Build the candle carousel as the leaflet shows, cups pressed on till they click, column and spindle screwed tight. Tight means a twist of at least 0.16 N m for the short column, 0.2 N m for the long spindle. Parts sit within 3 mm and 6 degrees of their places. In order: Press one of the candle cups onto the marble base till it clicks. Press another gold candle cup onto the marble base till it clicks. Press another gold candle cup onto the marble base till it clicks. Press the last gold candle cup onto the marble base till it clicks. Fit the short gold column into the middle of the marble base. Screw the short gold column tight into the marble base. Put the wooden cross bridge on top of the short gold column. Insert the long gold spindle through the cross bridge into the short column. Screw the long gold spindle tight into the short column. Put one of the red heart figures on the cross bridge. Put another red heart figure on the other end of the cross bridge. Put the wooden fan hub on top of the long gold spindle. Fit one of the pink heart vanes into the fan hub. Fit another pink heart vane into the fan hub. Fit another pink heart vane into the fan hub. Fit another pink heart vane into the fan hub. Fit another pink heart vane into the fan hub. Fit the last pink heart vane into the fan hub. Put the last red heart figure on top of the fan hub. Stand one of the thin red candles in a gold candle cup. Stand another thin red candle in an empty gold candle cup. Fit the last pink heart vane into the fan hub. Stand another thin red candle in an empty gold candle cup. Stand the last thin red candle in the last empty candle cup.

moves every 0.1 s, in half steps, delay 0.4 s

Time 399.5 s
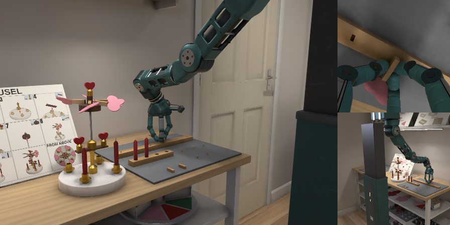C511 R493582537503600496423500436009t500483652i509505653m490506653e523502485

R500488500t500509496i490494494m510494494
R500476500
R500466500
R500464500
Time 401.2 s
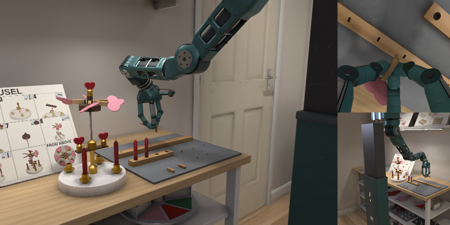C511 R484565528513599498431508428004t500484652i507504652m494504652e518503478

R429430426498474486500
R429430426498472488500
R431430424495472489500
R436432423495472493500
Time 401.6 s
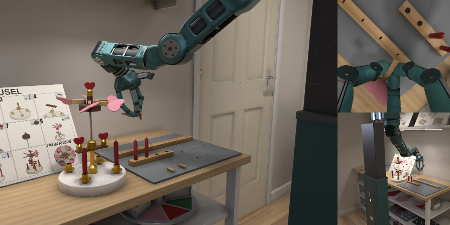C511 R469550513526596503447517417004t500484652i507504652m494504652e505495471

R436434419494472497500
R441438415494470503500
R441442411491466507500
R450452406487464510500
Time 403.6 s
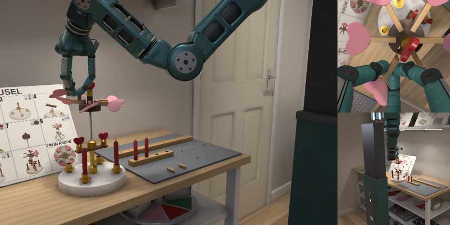C511 R439524445493600503568507427004t500484652i507504652m494504652e509505437

R505514505
R500514500500500500500
R498510498
R500506500
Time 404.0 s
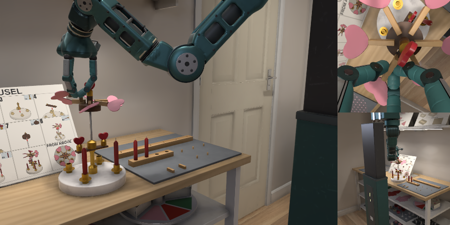C511 R441525446493600503568507427004t500484652i507504652m494504652e511506437

hold
hold
R500500500
hold
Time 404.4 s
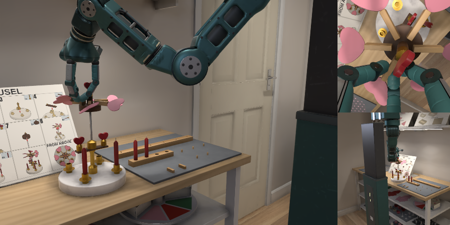C511 R441528446492600503568507427004t500484652i507504652m494504652e513508438

hold
hold
hold
hold
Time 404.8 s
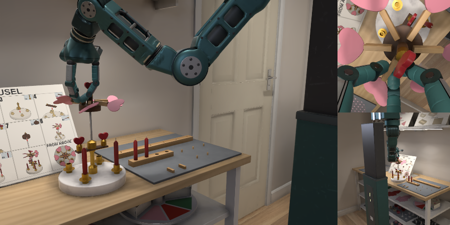C511 R441528446492600503568507427004t500484652i507504652m494504652e513508438

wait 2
R500508500
R500516500
R500514500
hold
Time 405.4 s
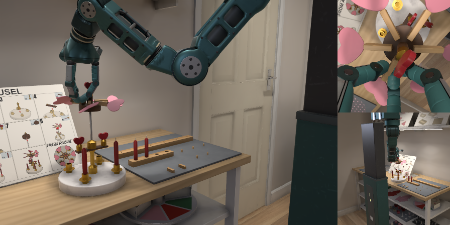C511 R441528446492600503568507427004t500484652i507504652m494504652e513508438

hold
hold
hold
hold
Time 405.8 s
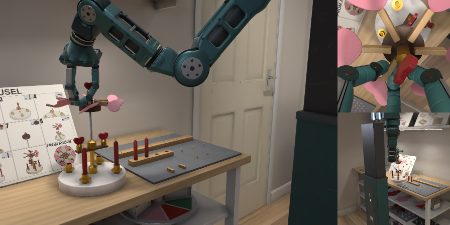C511 R441530446492600503568507427004t500484652i506504651m494504652e514508438

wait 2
Rt500497499i502501500m498501500
hold
Rt500497499i503501500m497501500
Rt500496499i503502500m499500500
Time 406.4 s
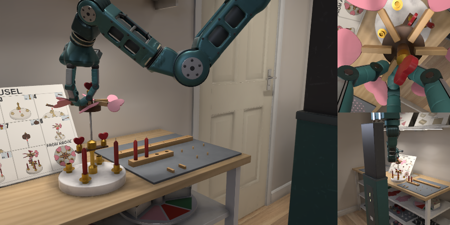C511 R441530446492600503568507427004t500484652i506504651m494504652e514508438

Rt500496501i503502501
Rt500498501
Rt500500501
Ri501501501
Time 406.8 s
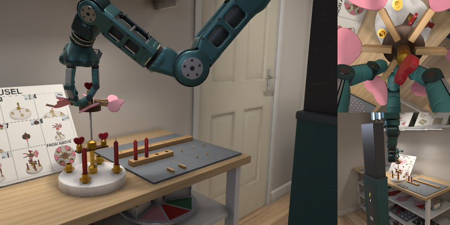C511 R441530446492600503568507427009t500480651i507504651m491505652e514508438

Ri500500501m501499500
Ri499500501
hold
hold
R502494500i502501501
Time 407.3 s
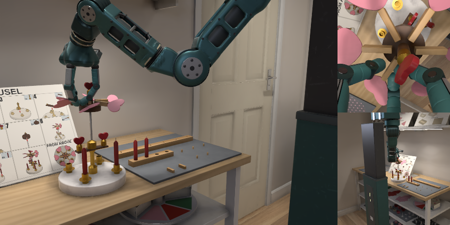C511 R441530446493600503568507427011t500478652i508504651m491505652e513508438

R502488498i503502501
R500480498i503502501
R498474498i501501500m499500500
R495468495
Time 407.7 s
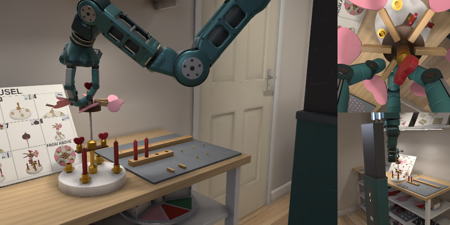C511 R441530446493600503568507427010t500478652i507504651m492505652e514508438

R493468493
R495480495
hold
hold
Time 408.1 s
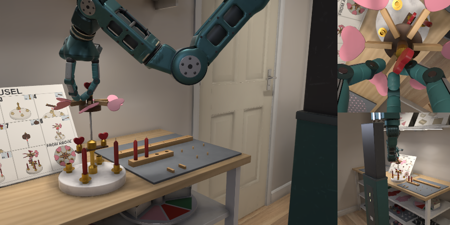C511 R441527446492600503568507427012t500478652i510506652m492505652e512507437

Rm500500501
R500496498t500503500i508504500m492505500
R495478495t500499500i511506500m489506500
R489458490500502502500
R489446494495510507500
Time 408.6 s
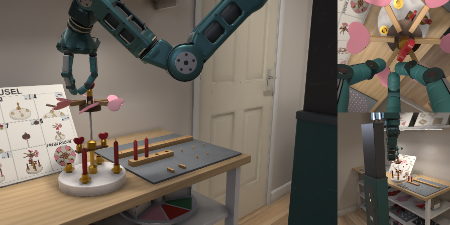C511 R440523445492600503568507427012t500478652i509505652m491505652e510505437

R493446505488520515500
R499456522476534525500
R507468535467544534500
R514482544461548535500
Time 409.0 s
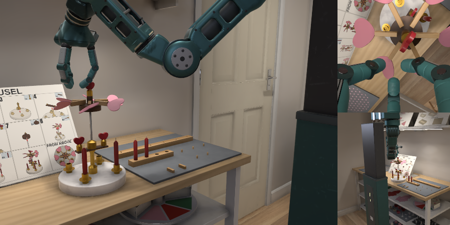C511 R439517443491600503567508426027t500477652i519511652m482511652e507503436

R518490547457548535500
R520498549453548532500
R520502549454548530500
R524508550452548528500
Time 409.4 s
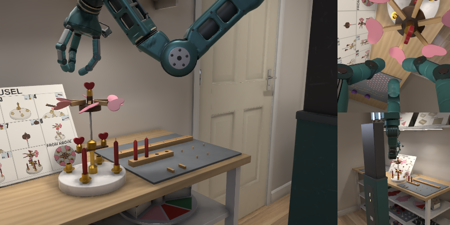C511 R438508448471595489544503410029t500477652i520512652m480511652e506502440

R528514548448546525500
R530518548444546523500
R532522547445544521500
R534528545443544519500
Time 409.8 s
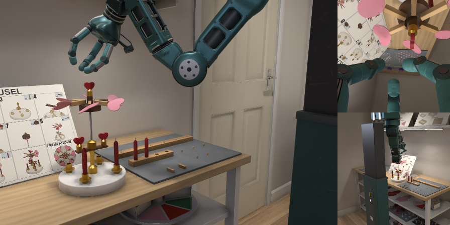C511 R442507458444579475513478403029t500477652i520512652m480511652e515509449

R537532543441542516500
R539534542440542514500
R539538540440540512500
R540542536438540512500
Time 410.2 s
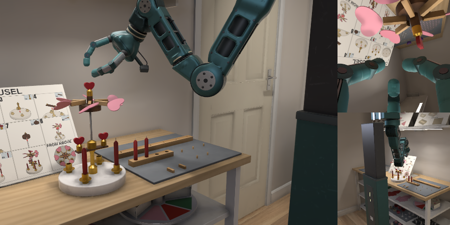C511 R447511468423556470489442420029t500477652i520512652m480511652e529517456

R540542532438538510500
R541542526436536508500
R541542522435534505500
R540544519433532505500
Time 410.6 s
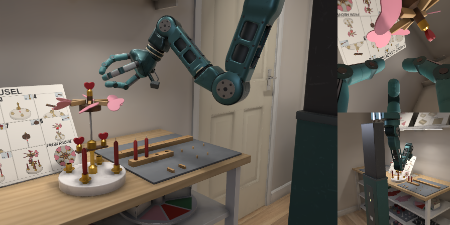C511 R455518477410535475477412458029t500477652i520512652m480511652e545523456

R540544516433532503500
R541544512433530501500
R541544510434528499500
R539544509434528499500
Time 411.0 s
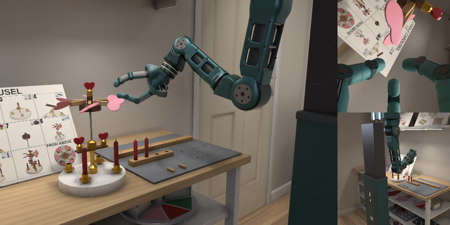C511 R462525482404523485477403503029t500477652i520512652m480511652e557526452

R539546507432526499500
R540548505432526499500
R540546505432526499500
R540546505430524497500
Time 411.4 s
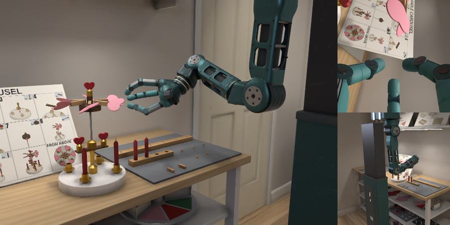C511 R472536485402518499485420558029t500477652i520512652m480511652e564526446

R540546505430522497500
R538546505430522497500
R536546505430522497500
R534546505430522497500
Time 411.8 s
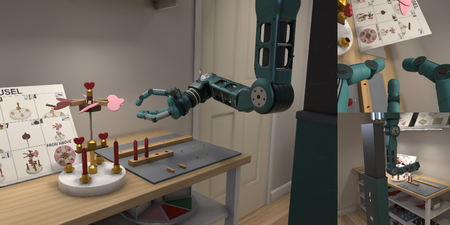C511 R479544487402520507497453588029t500477652i520512652m480511652e568526441

R532546504430520495500
R530546504430518495500
R526544505430518497500
R517544506432518497500
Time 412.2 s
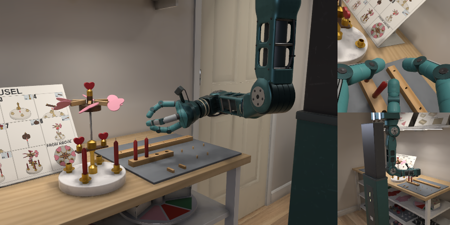C511 R487554488405528511512503599029t500477652i520512652m480511652e568526439

R507540505436516497500
R499534504446512497500
R494528503460508497500
R494516501478506497500
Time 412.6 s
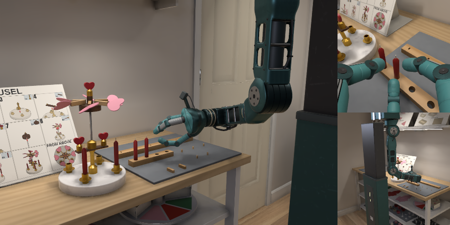C511 R494565489407537506527556578029t500477652i520512652m480511652e567526440

hold
hold
hold
R478506499
